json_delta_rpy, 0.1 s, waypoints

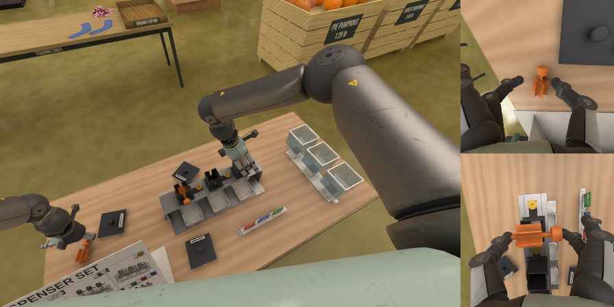R 558 -108 238, 12 -32 -94, -94 -34 0, 79, tips 0 -51 145, 23 77 145, 0 45 147, -23 81 144. L 370 550 72, 2 27 -96, -4 -96 -27, 46, tips 0 33 145, 23 -102 129, 0 -31 146, -23 -103 129. Base. Camera 129 -6 863, 59 -7 -80, -12 -99 0

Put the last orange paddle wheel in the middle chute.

{"right": {"position": {"x": -0.2, "y": -0.8, "z": -3.8}, "grip": 0.51, "thumb": {"thumb_x": 0.0, "thumb_y": 23.0, "thumb_z": -1.8}, "index": {"index_x": 0.0, "index_y": -0.1, "index_z": 0.1}, "middle": {"middle_x": 0.0, "middle_y": -33.2, "middle_z": -6.1}, "ring": {"ring_x": 0.0, "ring_y": -0.4, "ring_z": 0.2}}, "left": {"position": {"x": 0.3, "y": 0.0, "z": -4.0}, "grip": 0.34, "thumb": {"thumb_x": 0.0, "thumb_y": -4.0, "thumb_z": 0.0}, "index": {"index_x": 0.0, "index_y": 0.3, "index_z": 0.5}, "middle": {"middle_x": 0.0, "middle_y": 3.0, "middle_z": 0.0}, "ring": {"ring_x": 0.0, "ring_y": 0.8, "ring_z": 0.3}}, "base": {"forward": 0.1, "left": -0.1, "turn_left": 0.0}}
